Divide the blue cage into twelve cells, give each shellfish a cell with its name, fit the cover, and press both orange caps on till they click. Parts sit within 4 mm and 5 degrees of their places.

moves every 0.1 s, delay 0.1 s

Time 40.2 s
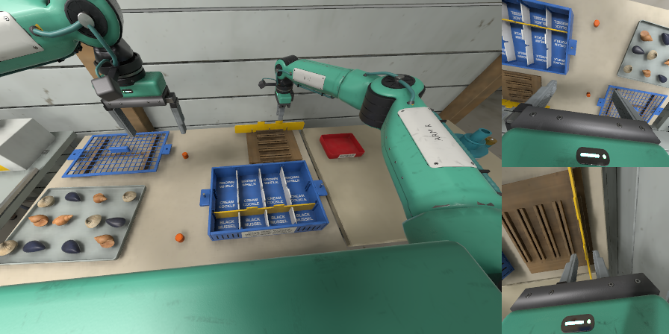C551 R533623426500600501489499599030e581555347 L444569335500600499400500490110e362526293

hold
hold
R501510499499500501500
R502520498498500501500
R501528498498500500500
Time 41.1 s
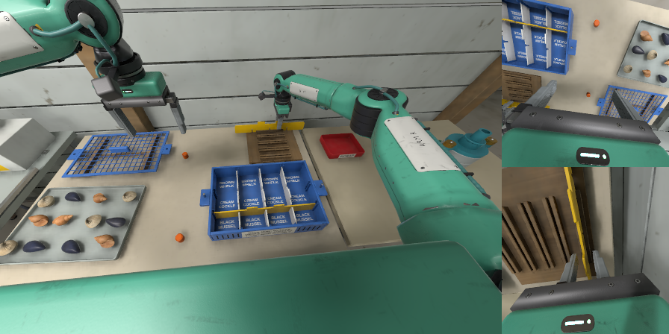C551 R533637426500600498489502599030e578563347 L444569335500600499400500490110e362526293

hold
R500500499500500500470
hold
hold
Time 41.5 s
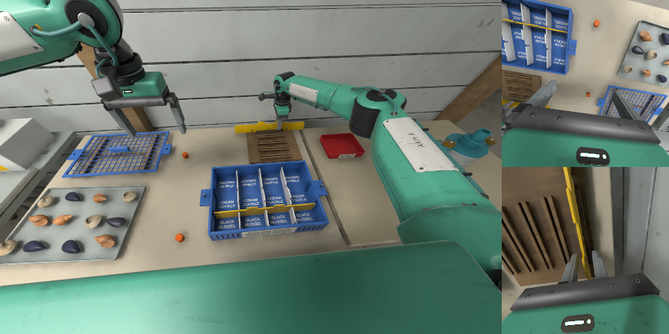C551 R533637426500600498489502599005e577563347 L444569335500600499400500490110e362526293

hold
hold
hold
R501494499
R501485499
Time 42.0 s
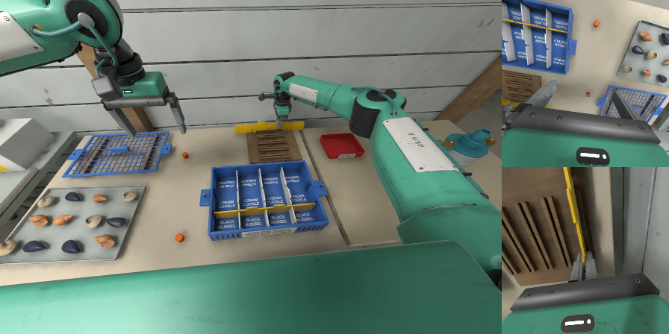C551 R533636426500600498489502599004e578562347 L444569335500600499400500490110e362526293

R500473499
R500463498
R500460496e505477499
R499462492e508477498
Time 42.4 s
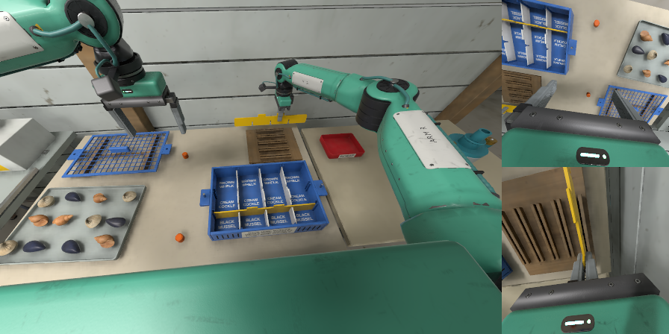C551 R533622425500600498489502599004e580554347 L444569335500600499400500490110e362526293

R497472474e525479493
R494482455e538482489
R492491442e542486485
R490496436500500501500e540489484
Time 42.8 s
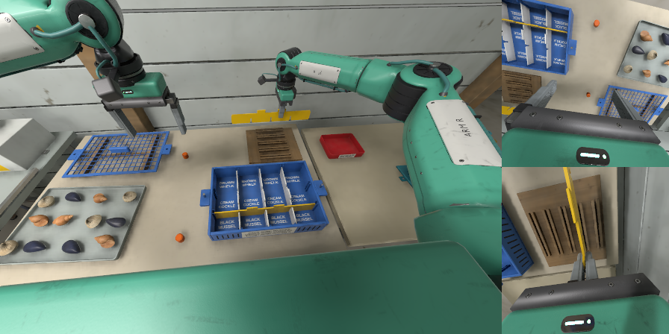C551 R530612405500600499489501599004e595546342 L444569335500600499400500490110e362526293

R490499433e534491485
R490500433e526491487
R490501433500500500500e522493488
R490500433
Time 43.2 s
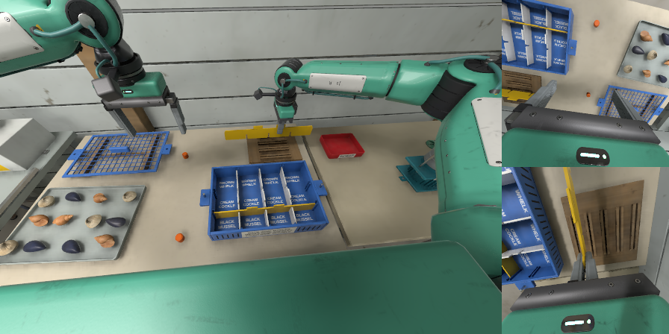C551 R527612379500600500489500599004e608541336 L444569335500600499400500490110e362526293

R490500433
R489500433
R489501434500500501500e505495496
R490504437e500497499
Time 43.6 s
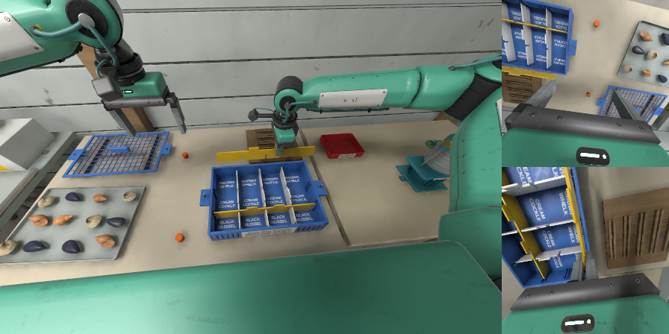C551 R522612347499600501489499599004e613540333 L444569335500600499400500490110e362526293

R492510450e497501502
R494515467
R497515483
R499511494
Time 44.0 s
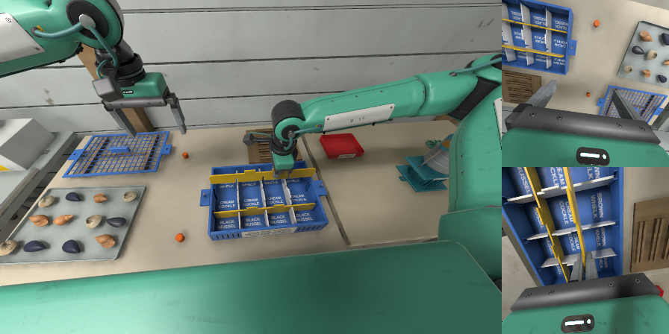C551 R521617335499600500489500599004e611541334 L444570335500600499400500490110e362526293

hold
hold
hold
R501506500499499500500
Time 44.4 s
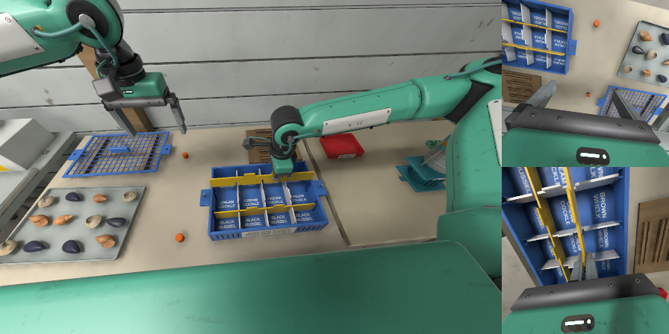C551 R520618335499600500489500599004e611542334 L444569335500600499400500490110e362526293

R501511500
R501514499499500500500
R500515499
R500515499
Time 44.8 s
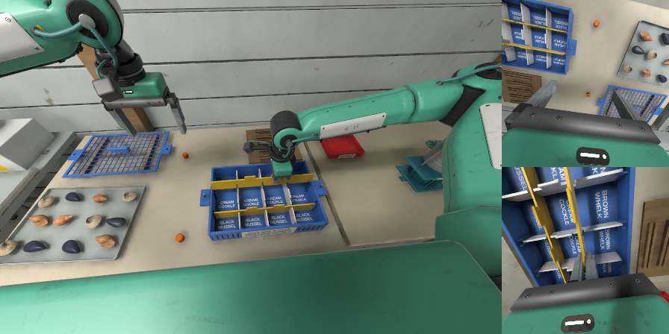C551 R521624335499600498489502599004e611545335 L444569335500600499400500490110e362526293

R500516500
R500518499
R499519499
R499522499e491507505
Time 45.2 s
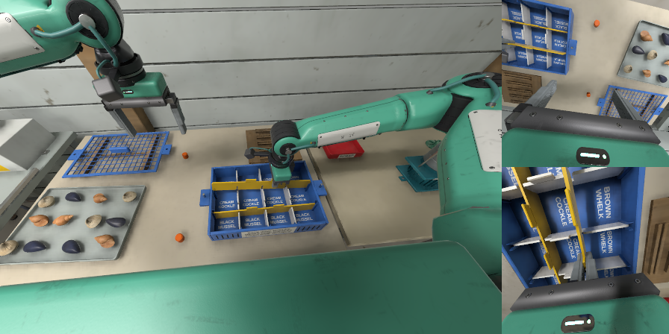C551 R521631335498600498489502599004e611550335 L444569335500600499400500490110e362526293

R498524499e492510505
R499520499e497511502
R499511499
R500506499
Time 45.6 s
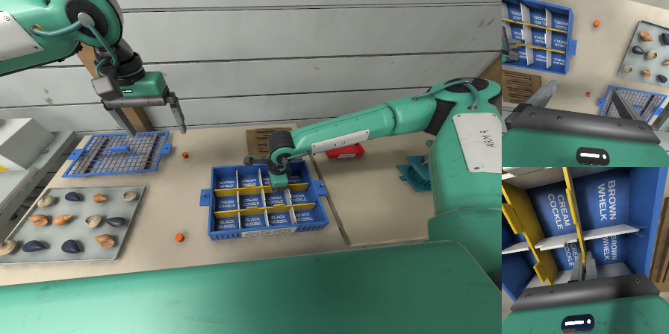C551 R521638335501600498489502599004e608552337 L444569335500600499400500490110e362526293

hold
hold
R500503499500500501522
hold
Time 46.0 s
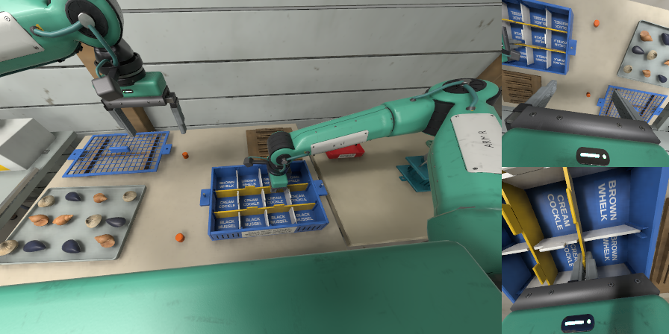C551 R521638335500600499489501599016e608552337 L444569335500600499400500490110e362526293

hold
hold
hold
hold
hold
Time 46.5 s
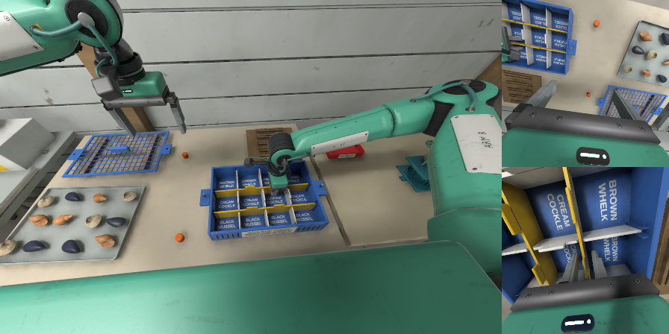C551 R521638335499600498489501599026e609553337 L444569335500600499400500490110e362526293

R500493499 L493504497500498500460
R500483499 L484508495500496500460
R500468499 L469513492500492500460
R500457500 L457518489500488500473
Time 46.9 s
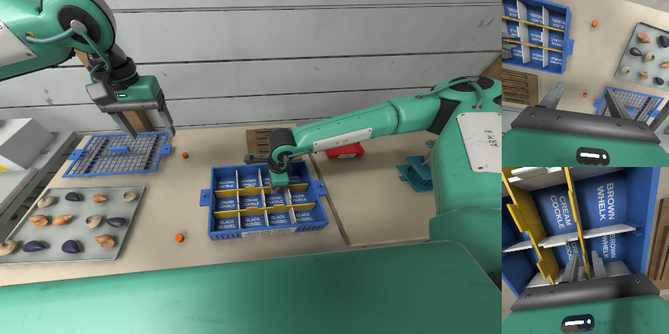C551 R521631335499600499489501599026e610549336 L437572334500600499401500483062e357530287

R503456507 L449522486500486500500e470519456
R508460516500500500524 L445524485500485500500
R513462529 L445524485500485501500
R518463541e511483489 L445524486500485501500
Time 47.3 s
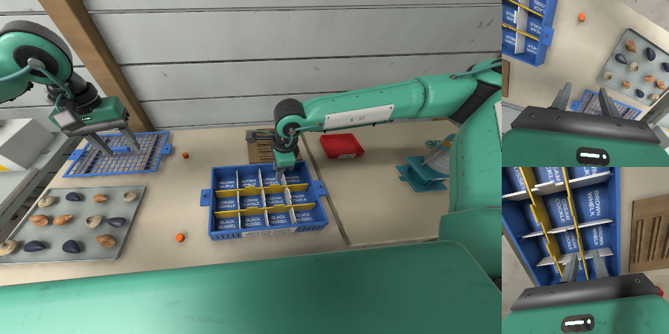C551 R525610345499600499489501599050e615540332 L410584327500600499409500459053e344540267

R520464547e510484490 L445524486500485500500
R521466547e506489493 L445524485500485500500
R521467547501500499500e502490496 L445524485500485501500
R521467548e499490498 L444524486500485501500
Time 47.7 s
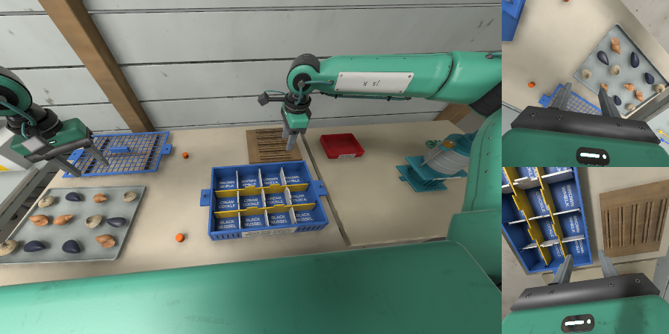C551 R534595367500600499489501599050e618534329 L386594321501600499420500439053e339551244

R521467548e494490501 L444524486500485501500
R520467547e492489502 L445524486500485501500
R520467547 L445524486500485500500
R519469544 L445523486501485500500
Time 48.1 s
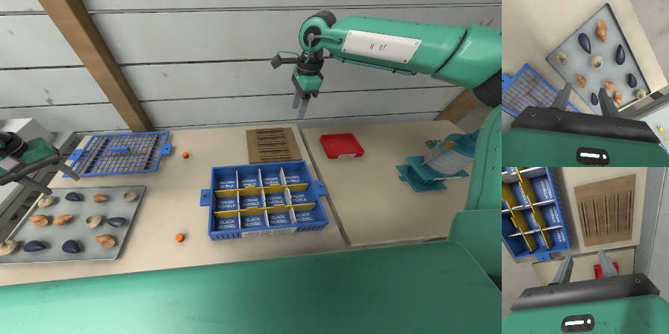C551 R542580388499600499489501599050e615530329 L361605315501600500437500423053e339557227

R516476535 L445523486501485501500
R512483525 L445524486500485501500
R507490515 L446524486500485501500e504508483
R503495507 L447525486500485501500
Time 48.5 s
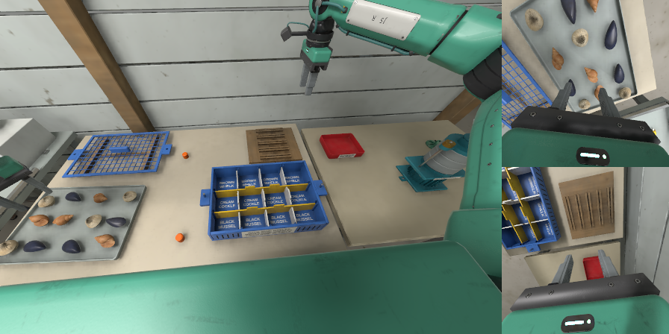C551 R546573398500600499489501599050e610528332 L339614309500600500453500411053e340561216

R502498502502500500500 L452527488500487500500
R501500500 L461528490500489500500
L478526494501494501500
L493524498501498501500
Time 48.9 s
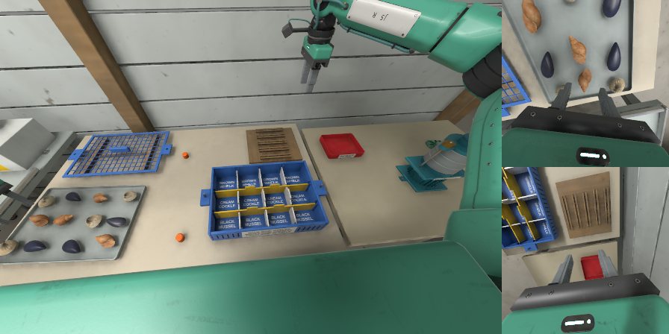C551 R546573399500600501488499599050e610528331 L322626305501600500468500405053e341561214

L500517500
L501510500
L501504500
hold
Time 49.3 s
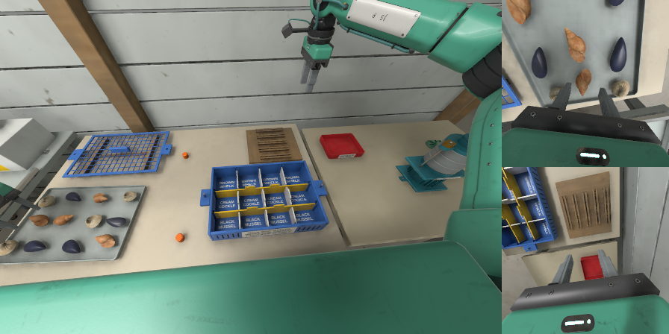C551 R546573399500600501488499599050e610528331 L322631305500600500468500405053e340561215

hold
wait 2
L502500499
hold
hold
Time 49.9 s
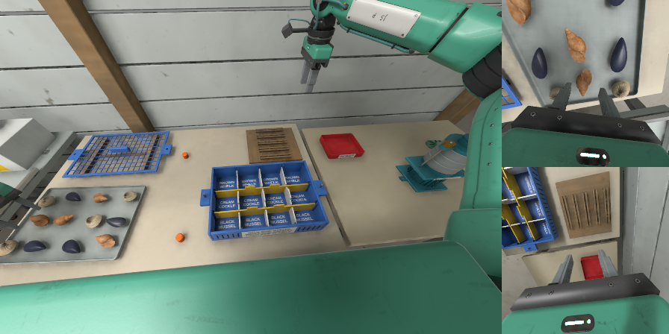C551 R546573399500600501489499599050e610528331 L322631305500600500468500405053e340561215

hold
L501507501500501500500
L501515503499502500500
L501522503
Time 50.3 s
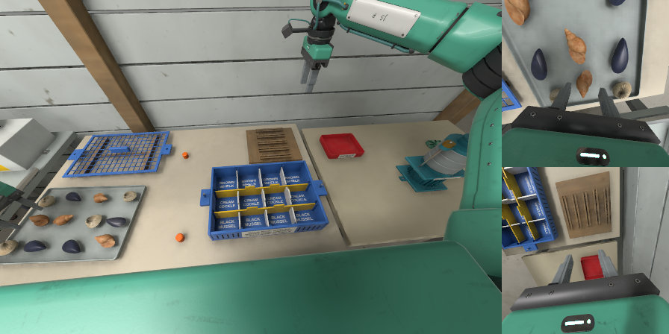C551 R546573399500600501489499599050e610528332 L323636306500600499467500406053e340560217

L501525501
L500518499
L500510499
L501504499
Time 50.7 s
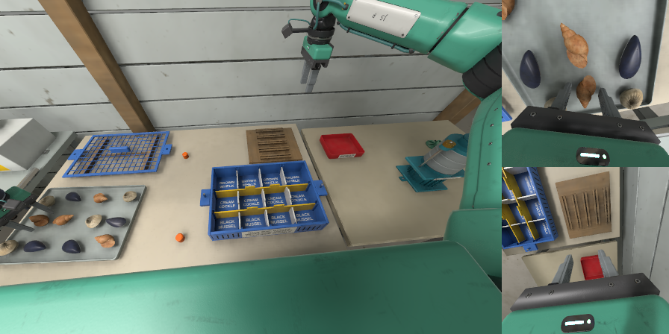C551 R546573399500600501489499599050e610528331 L322642306500600499467499406053e340559219

hold
hold
L500500499501500500477
hold
hold
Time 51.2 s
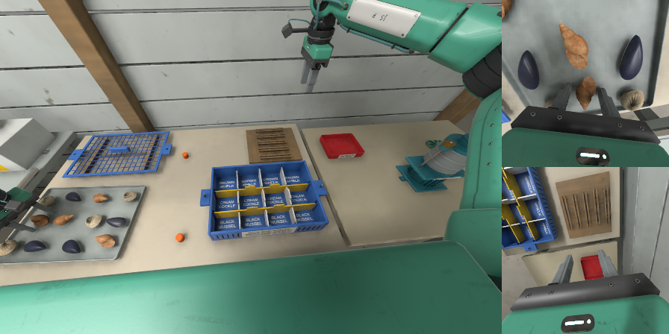C551 R546573399500600501489499599050e610528331 L322643306500600500467500406035e340560219

hold
hold
L501500499500500501494
hold
hold
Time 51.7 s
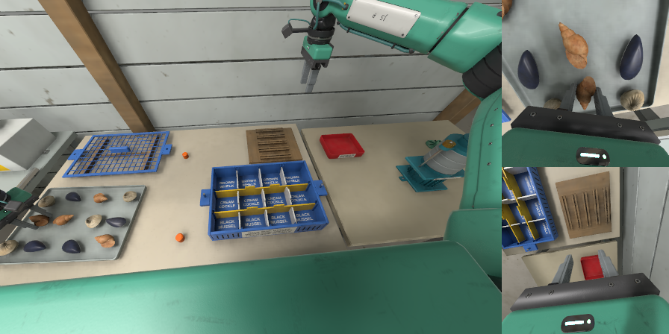C551 R546573399500600501489499599050e610528331 L323643306500600500467500406034e340560219

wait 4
L500500499
hold
hold
hold
L500492499
L501481499
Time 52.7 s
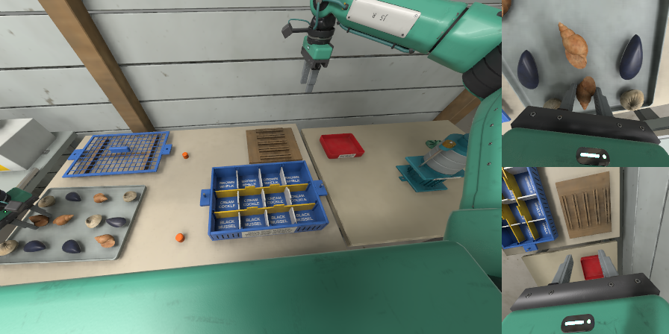C551 R546573399500600501489499599050e610528331 L322642306500600500467500406034e340560218

L503466500e502504493
L508456501e501504494
L524459504e501503497
L540470508
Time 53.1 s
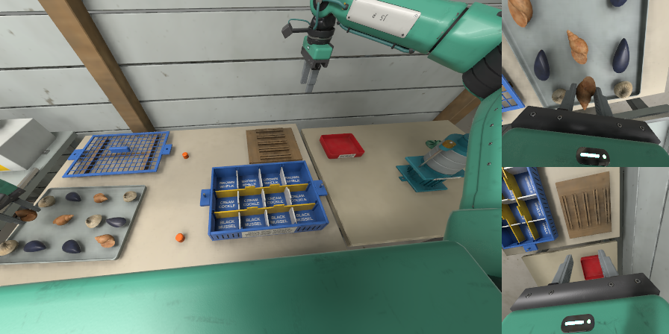C551 R546573399500600501489499599050e610528332 L325627307499600500467500406034e341561215

L553483512
L561494514
L563499514
L563500514500500499500
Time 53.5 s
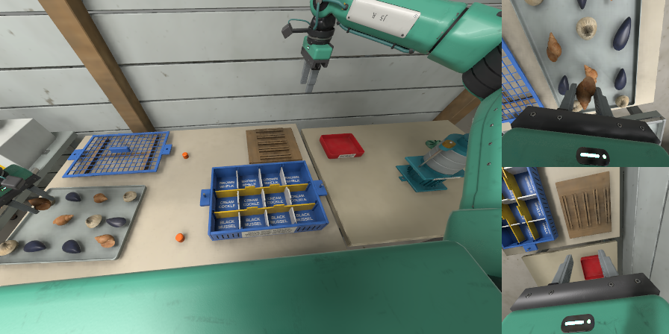C551 R546573399500600501489499599050e610528331 L352620313499600500467500406034e339559221

L563500514
L564500514
L564500514
Re500501500 L563499515e502489548
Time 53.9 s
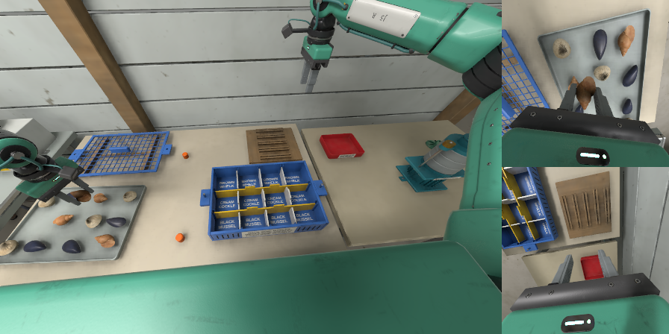C551 R546573399500600501489499599050e610528331 L376620319499600500467499406034e338556237

L563499514e505486553
L562499514e509486556
L563500514
L563499514
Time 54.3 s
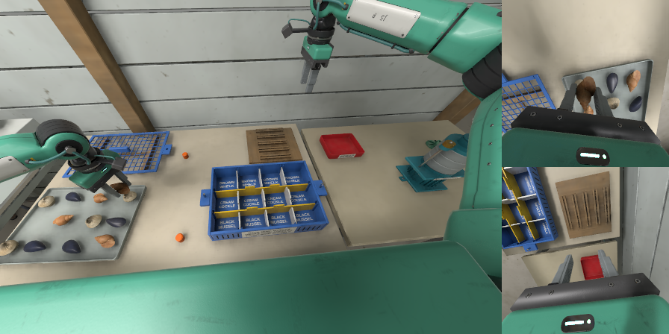C551 R546573399500600501489499599050e610528331 L404620326499600499467499406034e342550262

L563499514
L563499514e531490563
L563500514501499500500e535491561
L563499514e541493559
